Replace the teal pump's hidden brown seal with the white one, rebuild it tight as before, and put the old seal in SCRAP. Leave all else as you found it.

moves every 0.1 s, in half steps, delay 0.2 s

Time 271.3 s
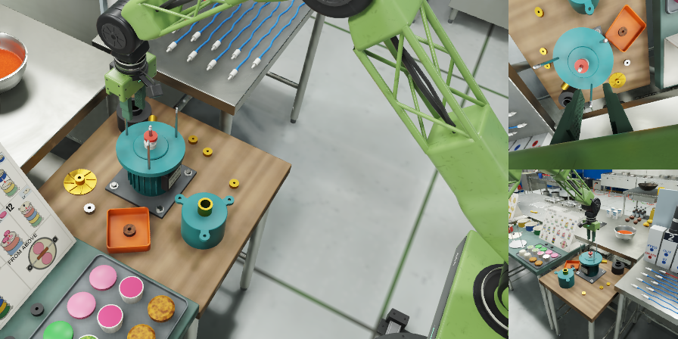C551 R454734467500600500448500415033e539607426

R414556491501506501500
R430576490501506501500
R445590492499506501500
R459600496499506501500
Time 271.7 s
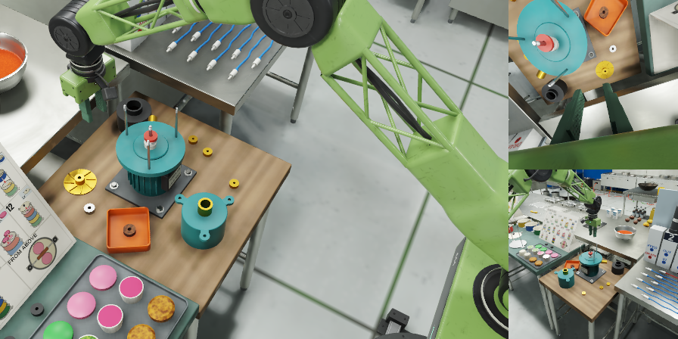C551 R434742464501600500444501417033e525624426

R470602497501506501500
R478602496501506501500
R485604498501506501500
R489602499501506501500
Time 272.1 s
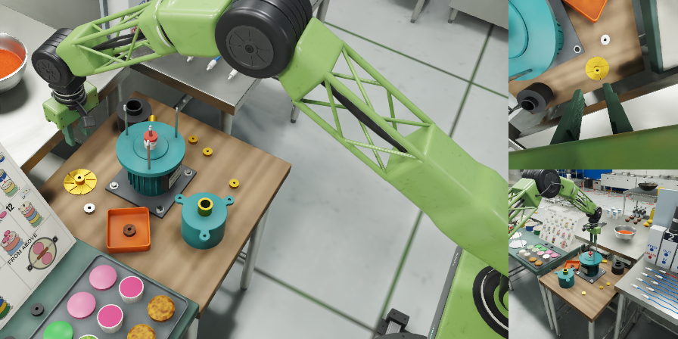C551 R426764463501600500440500420033e516641428

R493592501500506500500
R496578501500506500500
R499556501500506500500
R501532499500506500500
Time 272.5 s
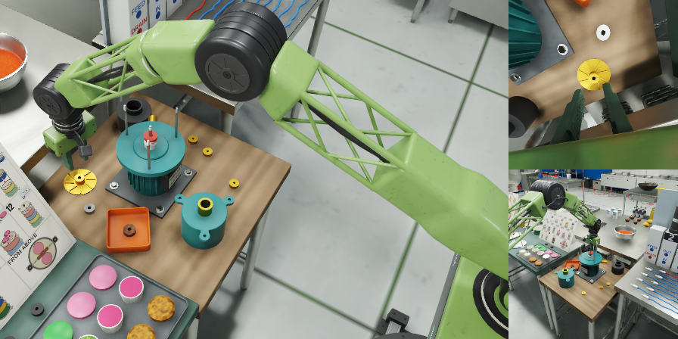C551 R423785463501600500436500423033e510655430

R500520500
R500510500
hold
hold
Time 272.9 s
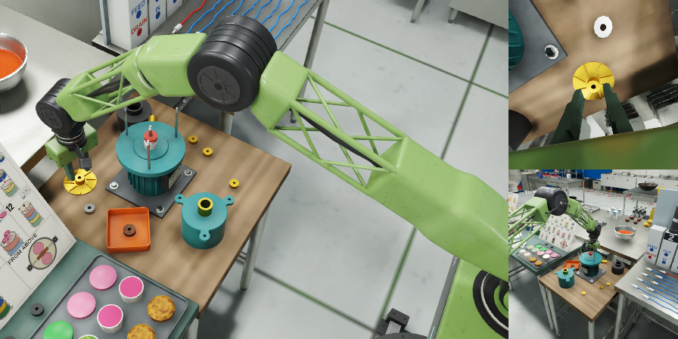C551 R423792463501600500434501425033e509659430

R500500500
hold
R500508500
R500524500500502503500
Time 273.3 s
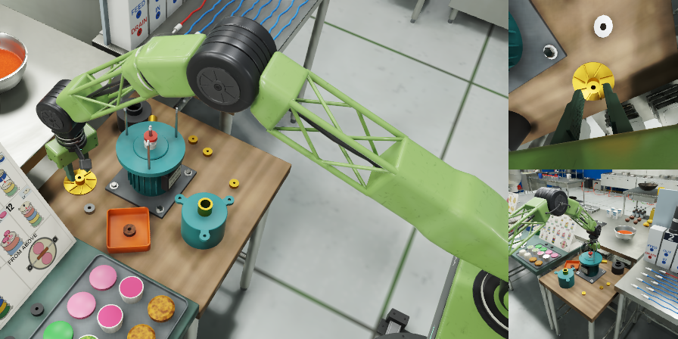C551 R423792463501600500434500425033e509659430

R500532500
R501524499500500500500
R499512499
R500506500
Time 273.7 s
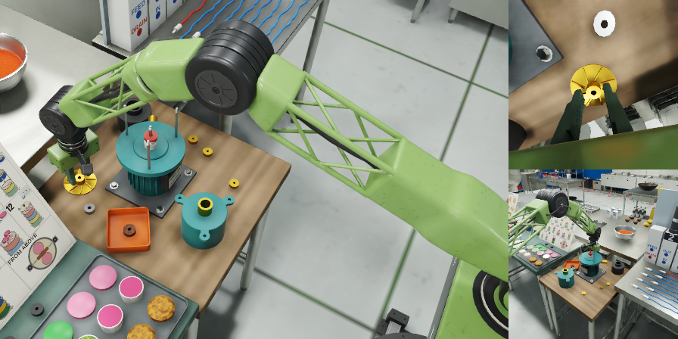C551 R423798463500600500433500425033e508662431

hold
R500500500500500500467
hold
hold
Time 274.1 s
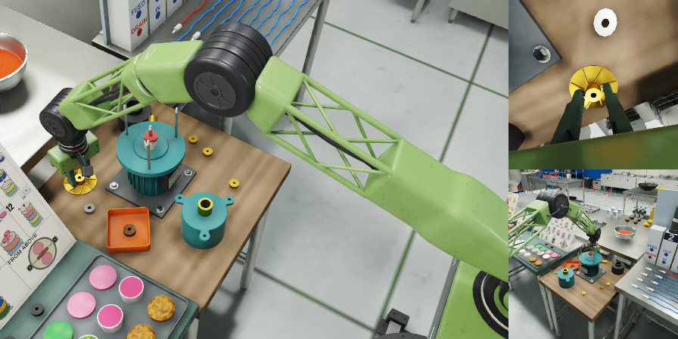C551 R423798463500600500434500425031e507662431

hold
hold
hold
hold
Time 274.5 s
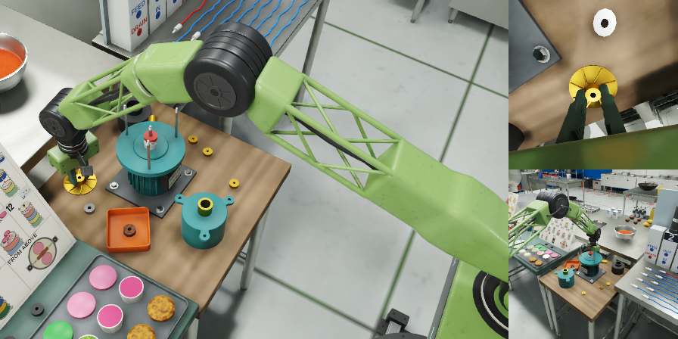C551 R423798463500600500434500425024e507662431

hold
R500488500500498500500
R500472500500496500500
R501440501500494500500
R503412500500494500500
R506394500500494500500
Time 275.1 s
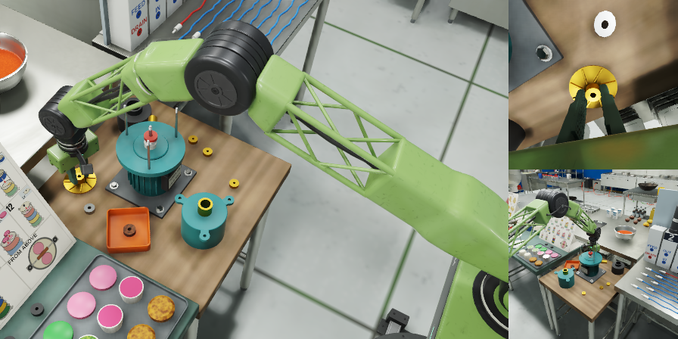C551 R423794463500600500435500424023e509658430

R508392501500494500500
R514394501499494499500
R517392501500494500500
R521394503500494500500
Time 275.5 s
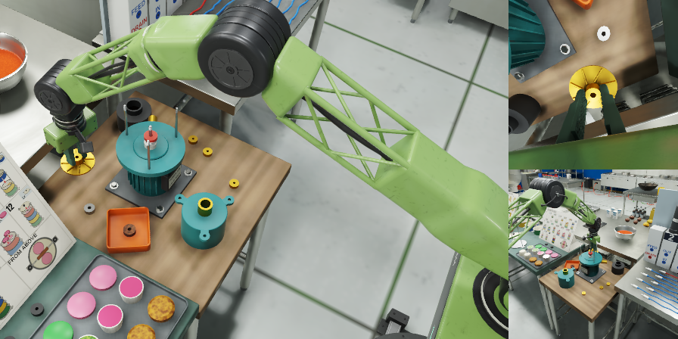C551 R425772463500600500439500421023e516642428

R528394505500494500500
R537398505500494500500
R544400504499494499500
R553406506499494499500
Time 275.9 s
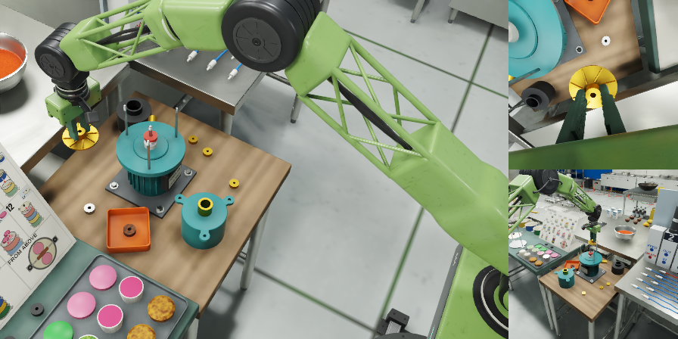C551 R430749464499600500443500418023e525625426

R566418508500494500500
R580434509501494499500
R589452510501494499500
R590486511499494499500
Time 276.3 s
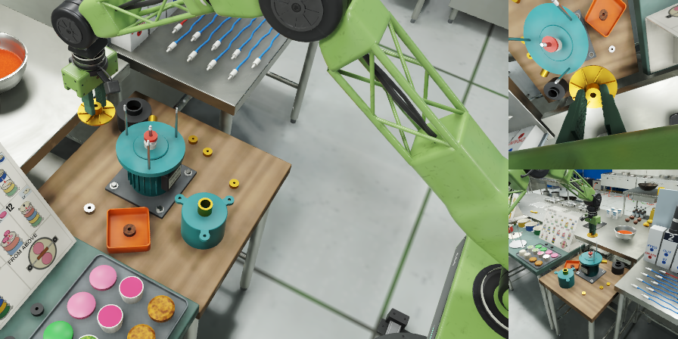C551 R444729465499600500447500416023e538607425

R587518511499494499500
R569552508499494499500
R549566504500494500500
R527562503500494500500
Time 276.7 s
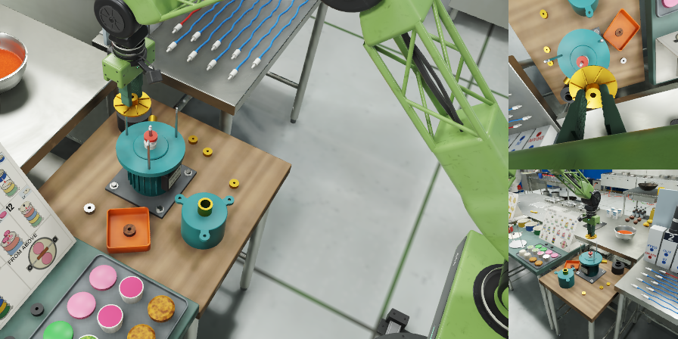C551 R463729468500600500451500413023e548599427

R510546502500494500500
R503528500
R500516500501498499500
R500506500
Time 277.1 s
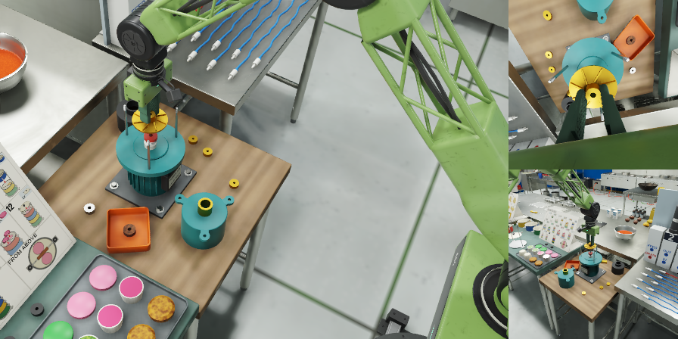C551 R468741468500600500454500411023e545602429

hold
hold
R500500500
R500504500
